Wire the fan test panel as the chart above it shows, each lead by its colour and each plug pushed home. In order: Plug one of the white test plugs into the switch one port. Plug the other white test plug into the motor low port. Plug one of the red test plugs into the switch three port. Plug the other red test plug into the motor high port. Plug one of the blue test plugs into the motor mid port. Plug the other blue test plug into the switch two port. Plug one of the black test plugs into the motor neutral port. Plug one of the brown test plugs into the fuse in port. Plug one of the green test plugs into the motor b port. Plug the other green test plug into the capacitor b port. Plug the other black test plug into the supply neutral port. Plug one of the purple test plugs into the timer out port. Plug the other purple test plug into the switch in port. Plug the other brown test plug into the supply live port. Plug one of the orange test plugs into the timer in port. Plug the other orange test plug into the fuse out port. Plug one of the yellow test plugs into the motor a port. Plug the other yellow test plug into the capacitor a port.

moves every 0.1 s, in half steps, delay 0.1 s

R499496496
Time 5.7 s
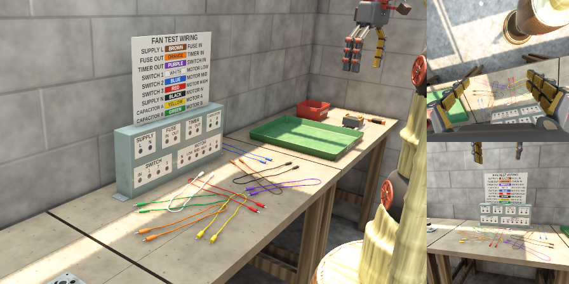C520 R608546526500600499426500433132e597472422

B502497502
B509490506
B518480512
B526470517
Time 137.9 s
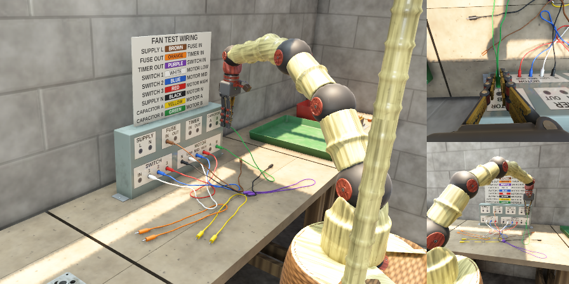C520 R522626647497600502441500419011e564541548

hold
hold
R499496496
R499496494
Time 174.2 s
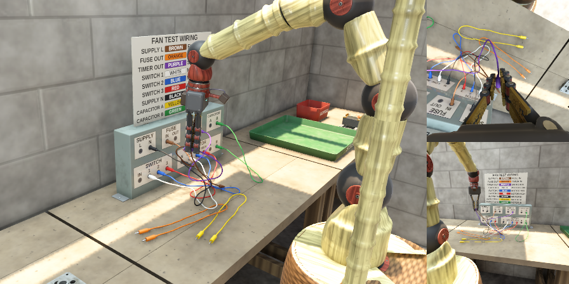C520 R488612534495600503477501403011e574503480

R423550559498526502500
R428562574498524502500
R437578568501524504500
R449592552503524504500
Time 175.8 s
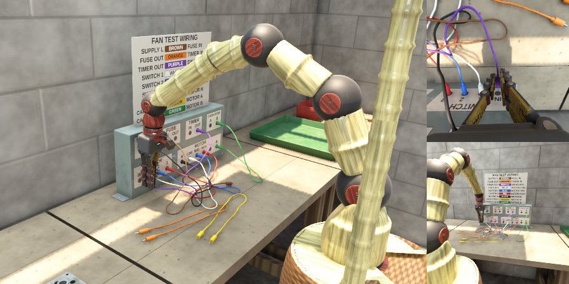C520 R454654557494600505442501418011e535529505

hold
R504496501
hold
R504496501
hold
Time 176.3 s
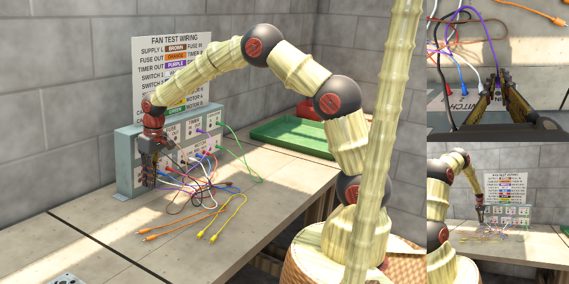C520 R454654557494600505442501418011e535529505

hold
R499496504
R495496507
R493498507
R495498507
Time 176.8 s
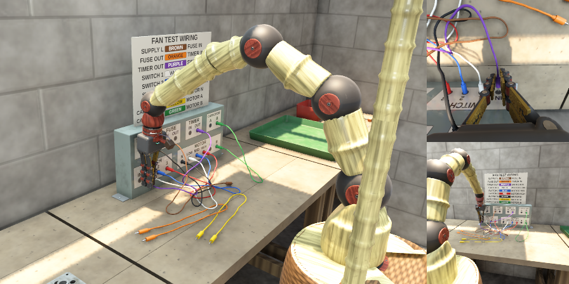C520 R453653557494600505442501418011e534530506

R495496507
R495494507500500502500
R495494505503500506500
R497494505506500509500
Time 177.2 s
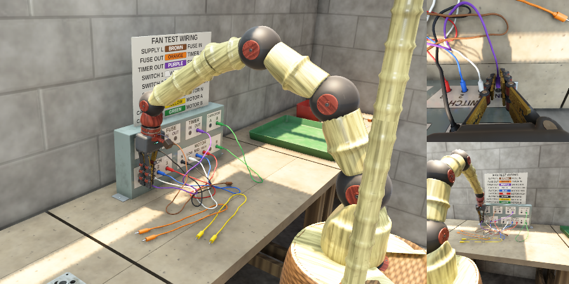C520 R452654559494600505442500418011e533531506

R498494502508500513500
R498490502508500513500
R495488505506500509500
R492488510
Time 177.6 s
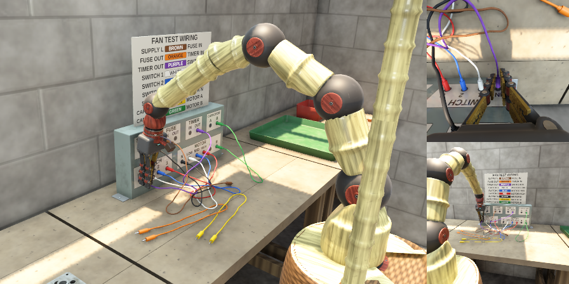C520 R451654559488599509442500418011e536529505

R488490512
R486490513503500504500
R488490512
R488490510
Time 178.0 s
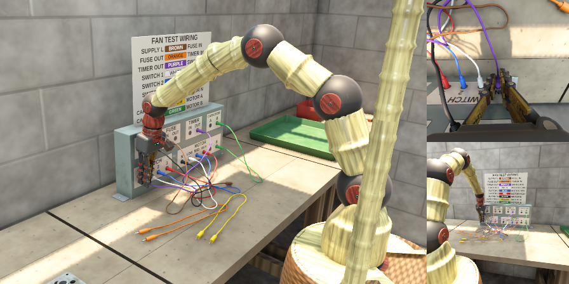C520 R450654560487599509442500418011e535530506

hold
hold
R493492507
R499492504
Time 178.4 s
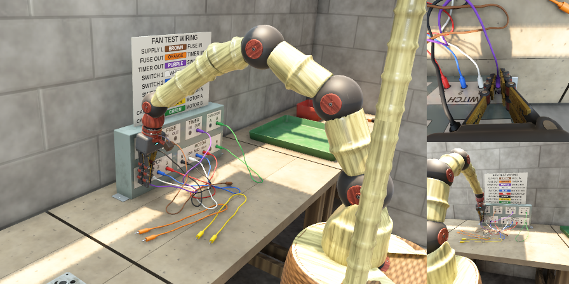C520 R450653560488599509442500418011e534531506

hold
hold
R499492504503500504515
hold
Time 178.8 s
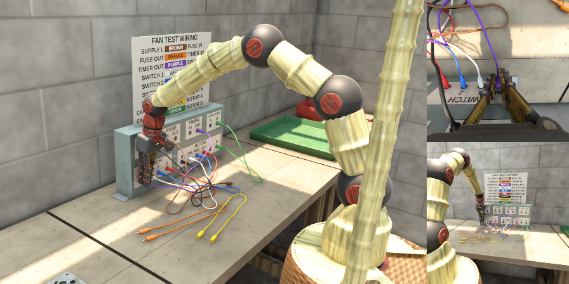C520 R450654560487599509442500418011e535530505

hold
hold
hold
hold
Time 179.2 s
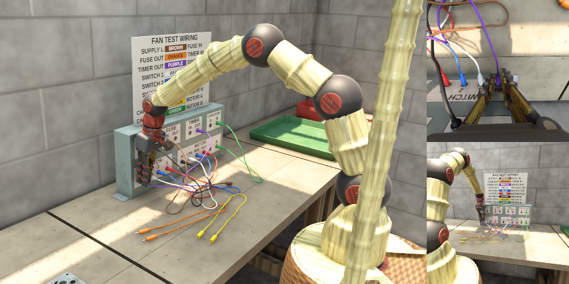C520 R449653561486598510442500418019e535529505

hold
hold
R504494499
R506478497
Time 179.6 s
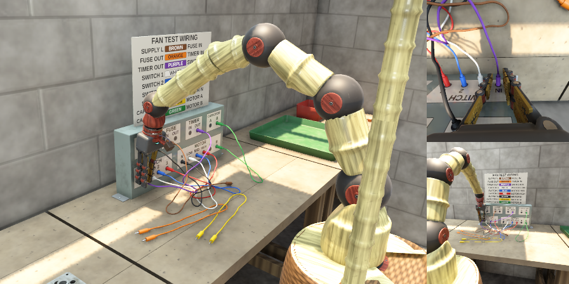C520 R450653560486598510442500418026e536529505

R509456494500502500500
R511432494498510498500
R515416491497518494500
R517398491493532493500
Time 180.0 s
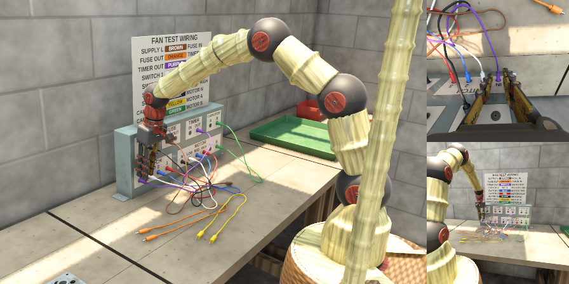C520 R451644559487599510439500421026e539526503

R521384492490544492500
R539384501488552490500
R561396513488554490500
R589432532486556492500
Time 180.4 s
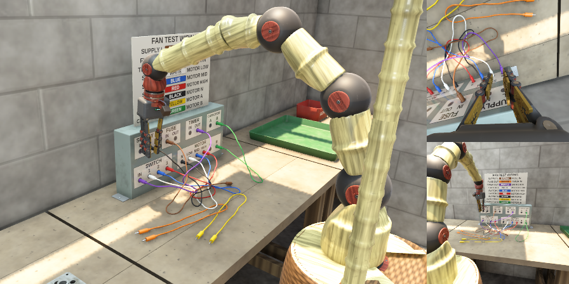C520 R457622559495600507418500443026e543519500

R611472549485556495500
R620506557485556495500
R619520562485556495500
R618524558485556497500
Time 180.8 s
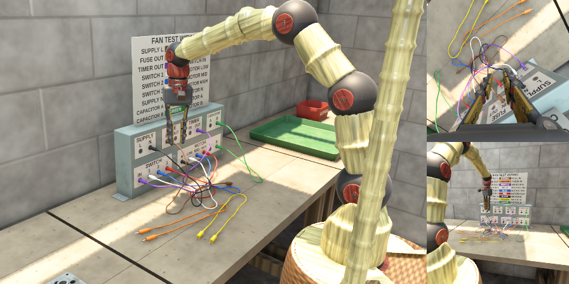C520 R478617568500600498402499479026e553515503

R618522558486556499500
R618520558486554499500
R616524558486554501500
R612532557486554503500
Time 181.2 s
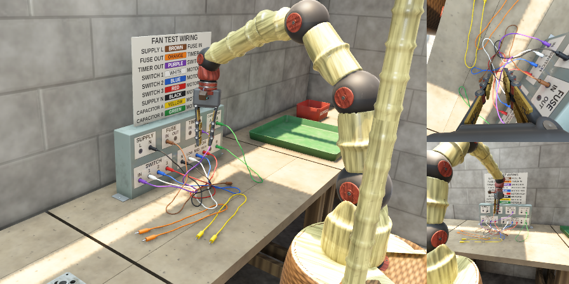C520 R502622580497599487402500518026e562514510

R607540554487554504500
R587560543489552504500
R565578531491548504500
R535586514492538503500
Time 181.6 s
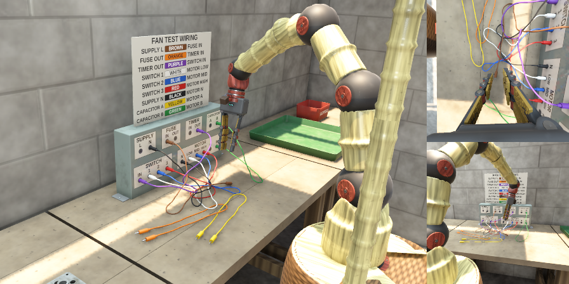C520 R522633591488597481415500553026e571517518

R515576505495530505500
R502560498496518503500
R500540498500510502500
R500520498
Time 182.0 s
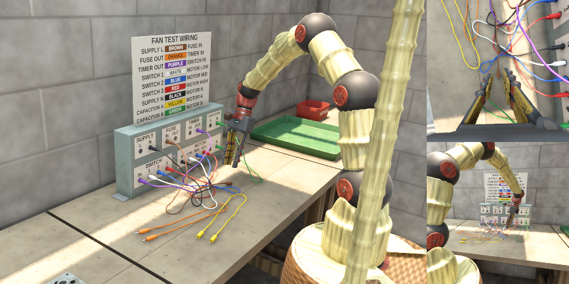C520 R525648592481596479427501568026e572522526

R502506498
R501496496500500500500
R501496496
hold
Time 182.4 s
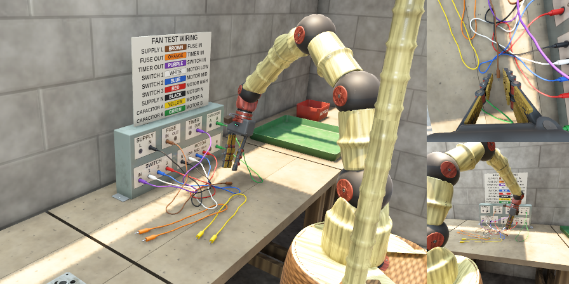C520 R525650592481596480428500569026e572523527

hold
hold
R499496496
R497496494
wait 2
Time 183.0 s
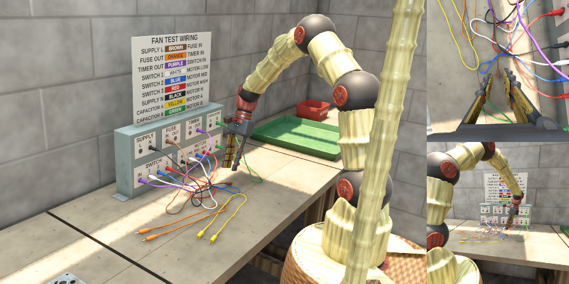C520 R524650592481596480428500569026e572523526

R502496498
hold
R499504496
R497518492
R494534491
R492542491502502500500
